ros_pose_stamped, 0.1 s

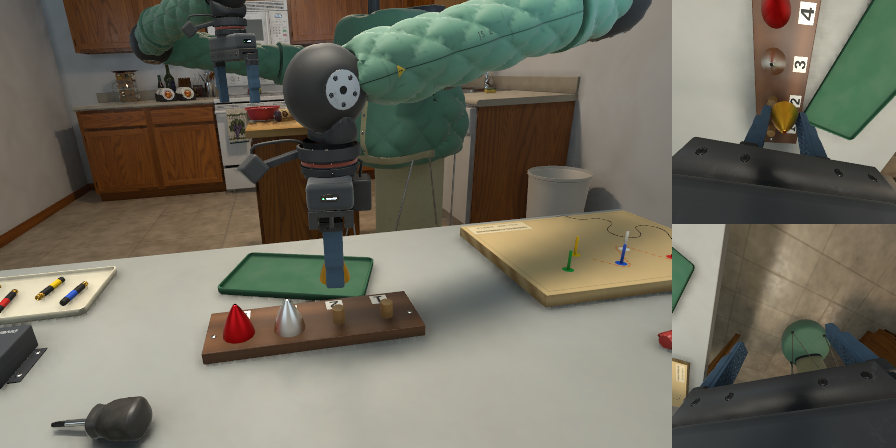R 635 98 1061, 0 0 -100, 0 -100 0, 110. L 834 580 878, -1 -1 -100, -71 -71 1, 36. Camera 1148 907 1102, -66 -67 -35, -70 71 -5
right_pose: {position: {x: 0.6348, y: 0.0985, z: 1.0611}, orientation: {x: 1.000, y: 0.000, z: -0.002, w: 0.002}}
right_gripper: {position: 0.1100}
left_pose: {position: {x: 0.8344, y: 0.5796, z: 0.8779}, orientation: {x: 0.924, y: -0.383, z: -0.003, w: 0.004}}
left_gripper: {position: 0.0361}

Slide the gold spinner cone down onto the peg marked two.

right_pose: {position: {x: 0.6341, y: 0.0978, z: 1.0615}, orientation: {x: 1.000, y: 0.000, z: -0.001, w: 0.001}}
left_pose: {position: {x: 0.8453, y: 0.5934, z: 0.8656}, orientation: {x: 0.924, y: -0.384, z: -0.002, w: 0.001}}
left_gripper: {position: 0.0345}
